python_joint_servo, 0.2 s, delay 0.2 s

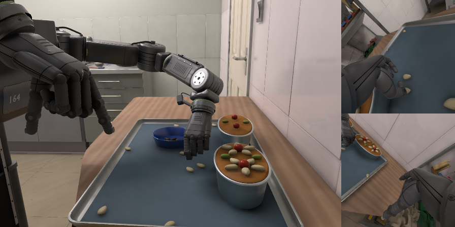R joints 117 88 -96 132 82 -75 39, 419 -310 1165, 0 0 -100, 99 13 0, 61, tips 12 -11 103, 13 89 104, 5 36 62, -8 33 55, -18 33 50. L joints 82 29 -96 78 117 -58 -64, 533 41 967, 2 0 -100, 18 98 0, 14, tips 14 -21 90, 14 -58 91, 5 -36 62, -8 -33 55, -18 -33 50. Torso joints 786. Base. Camera 607 -600 1273, -19 94 -28, 98 19 -2
right.servo_j([2.043, 1.537, -1.676, 2.310, 1.431, -1.315, 0.679])
right.gripper.move(0.061)
right.move_thumb(0.012, -0.011, 0.103)
right.move_index(0.013, 0.089, 0.104)
right.move_middle(0.005, 0.036, 0.062)
right.move_ring(-0.008, 0.033, 0.055)
right.move_little(-0.018, 0.033, 0.050)
left.servo_j([1.425, 0.506, -1.667, 1.355, 2.048, -1.004, -1.115])
left.gripper.move(0.014)
left.move_thumb(0.014, -0.021, 0.090)
left.move_index(0.014, -0.058, 0.091)
left.move_middle(0.005, -0.036, 0.062)
left.move_ring(-0.008, -0.033, 0.055)
left.move_little(-0.018, -0.033, 0.050)
torso.move(0.786)
base.move(0.000, 0.000, 0.000)

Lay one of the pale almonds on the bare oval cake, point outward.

right.servo_j([2.045, 1.536, -1.674, 2.309, 1.434, -1.317, 0.679])
right.move_thumb(0.012, -0.010, 0.104)
right.move_little(-0.018, 0.033, 0.049)
left.servo_j([1.418, 0.474, -1.699, 1.340, 2.068, -0.990, -1.128])
left.move_index(0.014, -0.059, 0.091)
left.move_ring(-0.008, -0.034, 0.055)
left.move_little(-0.017, -0.033, 0.050)
torso.move(0.785)
